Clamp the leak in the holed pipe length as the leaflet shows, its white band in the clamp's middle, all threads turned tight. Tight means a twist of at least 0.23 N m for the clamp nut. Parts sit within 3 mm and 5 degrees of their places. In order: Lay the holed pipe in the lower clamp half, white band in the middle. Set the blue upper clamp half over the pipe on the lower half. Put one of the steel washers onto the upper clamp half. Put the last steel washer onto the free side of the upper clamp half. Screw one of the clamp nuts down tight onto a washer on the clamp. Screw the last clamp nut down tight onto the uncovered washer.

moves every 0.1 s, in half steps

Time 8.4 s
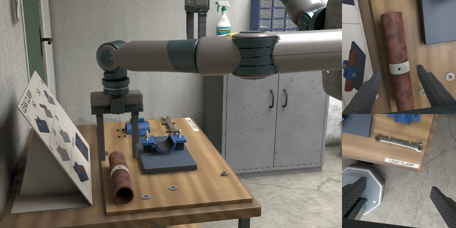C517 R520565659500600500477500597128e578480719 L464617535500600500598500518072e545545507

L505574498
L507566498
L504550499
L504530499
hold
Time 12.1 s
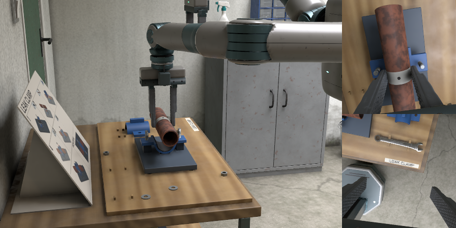C517 R520565659500600500477500597128e578480718 L492612582500600500598500518047e544538514

Le501502504
hold
L503492499
hold
hold
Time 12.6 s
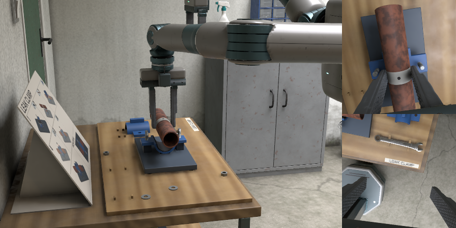C517 R520565659500600500477500597128e579481718 L492612583501600500598500518047e544539515

L501506498
L501518498
L500524500
L502524501
L503524499
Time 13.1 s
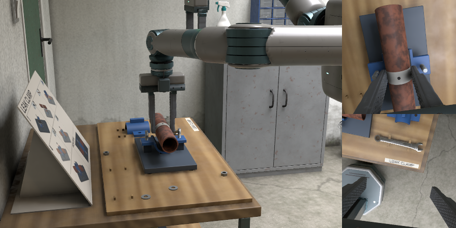C517 R520565659500600500477500597128e579481718 L492616583500600500598500518047e544541515

L504524499
L505522498
L503516499
L503508499
L503502499
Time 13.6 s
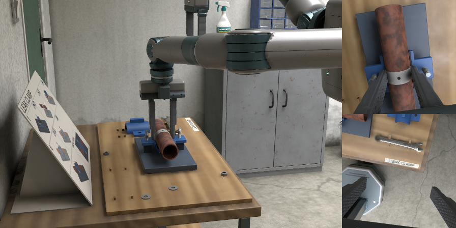C517 R520565659500600500477500597128e579481718 L492621583501600500598500518047e544544515

hold
hold
hold
L503498499500500500510
L503498499500500500507
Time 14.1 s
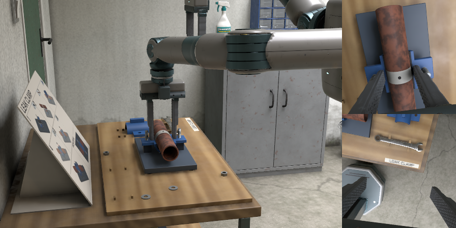C517 R520565659500600500477500597128e579481718 L492621583500600500598500518057e544544515

hold
hold
L503490499
L503468499
L501438490502496501500
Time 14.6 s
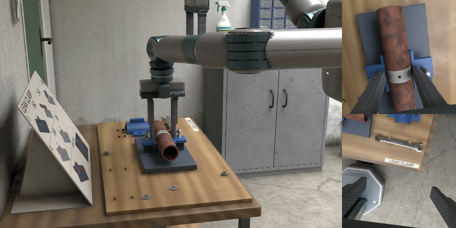C517 R520565659500600500477500597128e579481718 L492619583500600500598500518054e544544515

L500408475502490501500
L496398444500480500482
L491406410500470500500
L485428383501464498500
L482456363501460498500
